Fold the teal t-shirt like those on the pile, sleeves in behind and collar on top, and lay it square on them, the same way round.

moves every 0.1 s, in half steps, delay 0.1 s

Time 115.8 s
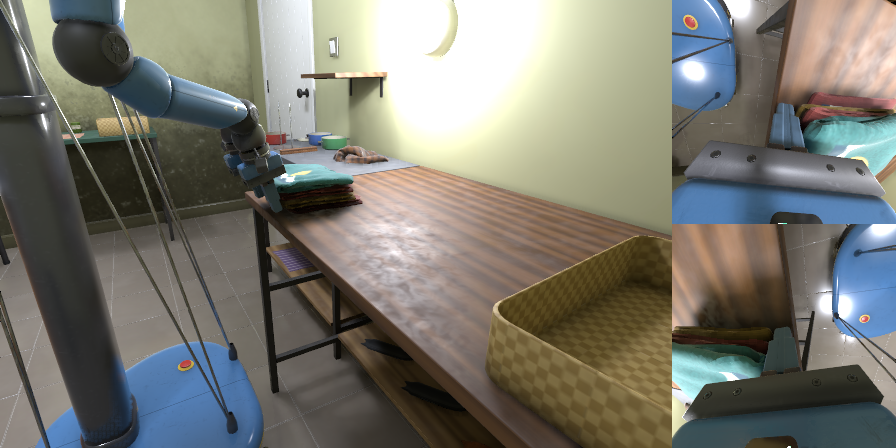C520 R461576476525596513415528455000e413490402 L445575506524596513584472546000e358490512

R508500506 L507500504
R508500506 L507500504
R507498504 L507500504
R508498506 L507498504
R508500506 L507498504
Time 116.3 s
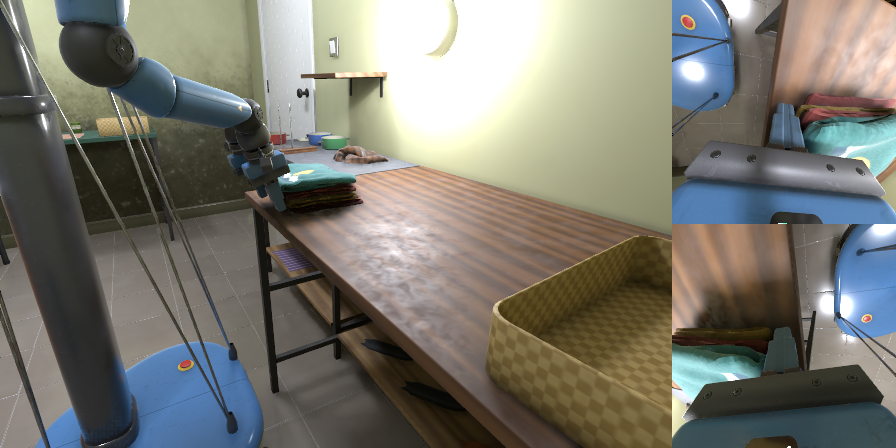C520 R464576478525596513415528454000e414490405 L447576508524596513584472546000e359490511

R508500506501500503500 L507500504
R507500504 L507500504
R507500504500500500500 L507500504
R507498504 L505500503
R507500504 L505500503
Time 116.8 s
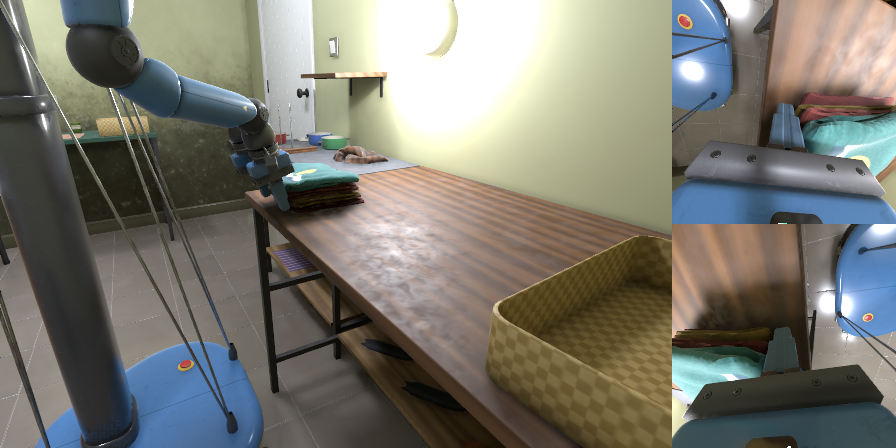C520 R466576479524596513415527454000e415490407 L449576509524596513584472546000e361490511

R505500503 L505500503
R505498503 L505498503
R505498503 L505498503
R503500502
R502500501
